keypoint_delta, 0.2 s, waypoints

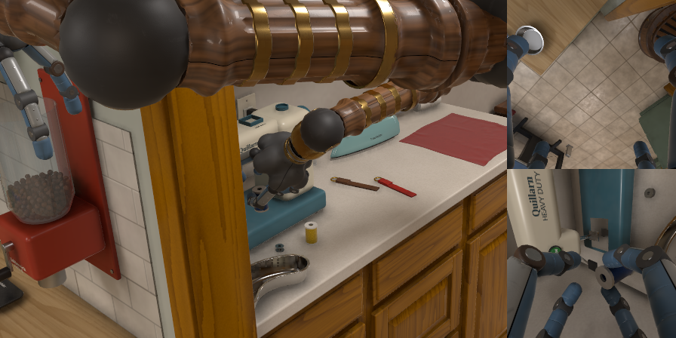R -49 705 1426, -48 64 60, -26 54 -80, 46, tips 0 -32 179, 33 0 179, 0 33 179, -33 0 179. L -368 345 919, 0 100 0, 72 0 69, 195, tips 0 110 179, 110 0 179, 0 -110 179, -110 0 179. Camera 953, -3 43 90, 100 8 0

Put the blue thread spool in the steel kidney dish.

R496545479500503498502498505i497502498m502497499r500500500 L500500500500500500500500500
